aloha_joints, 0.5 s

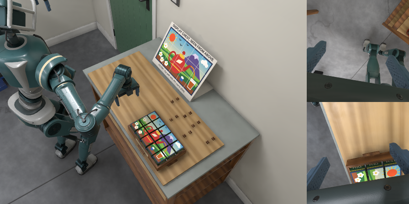R joints 102 115 -95 127 -91 98 -57, 234 -476 959, 0 -1 -100, 94 -35 0, 110. L joints -19 129 24 101 126 -83 24, 414 358 1104, 0 0 -100, 0 -100 0, 110. Torso joints 375. Base. Camera -322 -1050 2011, 48 35 -81, 59 -81 0
[-0.334, 2.252, 0.422, 1.765, 2.199, -1.457, 0.418, 1.00, 1.784, 2.007, -1.655, 2.220, -1.584, 1.714, -0.998, 1.00, 0.375, 0.000, 0.000, 0.000]

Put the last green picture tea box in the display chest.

[-0.335, 2.252, 0.422, 1.765, 2.199, -1.457, 0.418, 1.00, 1.786, 1.946, -1.670, 2.291, -1.562, 1.701, -0.865, 1.00, 0.375, 0.000, 0.000, 0.000]
